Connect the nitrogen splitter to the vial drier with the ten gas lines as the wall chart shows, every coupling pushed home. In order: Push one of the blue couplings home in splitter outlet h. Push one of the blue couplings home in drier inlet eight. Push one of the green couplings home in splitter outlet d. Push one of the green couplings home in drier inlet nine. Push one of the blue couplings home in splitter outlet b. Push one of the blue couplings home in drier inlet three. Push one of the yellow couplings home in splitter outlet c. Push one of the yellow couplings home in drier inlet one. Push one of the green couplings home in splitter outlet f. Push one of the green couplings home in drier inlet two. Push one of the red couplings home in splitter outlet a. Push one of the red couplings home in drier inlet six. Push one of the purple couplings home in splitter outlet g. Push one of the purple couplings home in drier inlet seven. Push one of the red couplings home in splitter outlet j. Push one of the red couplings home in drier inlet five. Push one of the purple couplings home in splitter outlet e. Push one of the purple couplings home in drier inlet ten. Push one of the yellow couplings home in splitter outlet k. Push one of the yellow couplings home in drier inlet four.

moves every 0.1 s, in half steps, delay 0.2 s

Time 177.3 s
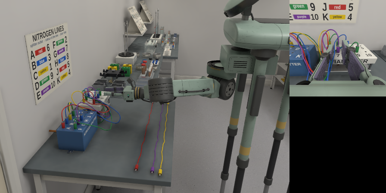C522 R456626579402508518518501598022e521584485

R532488432488544483500e672450391
R529492426486548482500e685456409
R527496426486550482500e672466437
R527496426485550480500e646478460
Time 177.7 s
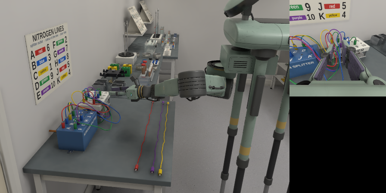C522 R463623566412521543545506589022e553572465

R527496424485548480500
R527494422486550482500
R527496420486550482500
R527496422483548480500
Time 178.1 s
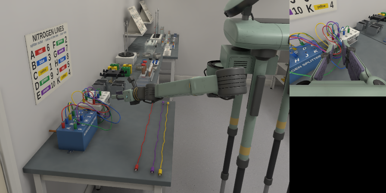C522 R469621550436538567574506567022e577569459

R528498418481544480500e504502500
R531502410476540483500e497516494
R532512399468534484500e497524490
R533520391458530485500e497518492
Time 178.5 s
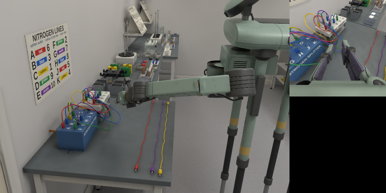C522 R475621533466554577592503539022e581570458

R533526389454524489500e500512496
R535526387452520490500e504508498
R536528383450520490500e504500500
R536526379448520490500e502500500
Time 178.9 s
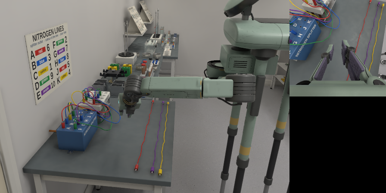C522 R482626509484578560598505520022e581574457

R536526379448520490500e504494502
R534528383451518492500e504502500
R532534393451518492500e506496501
R525542410455518493500
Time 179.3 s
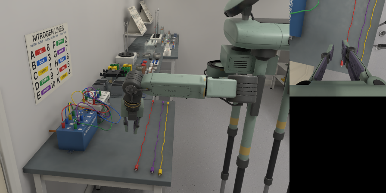C522 R490632484495595530600504504022e583574456

R519552437461516495500
R511560460468514498500
R504562481476512501500
R499552494484510502500
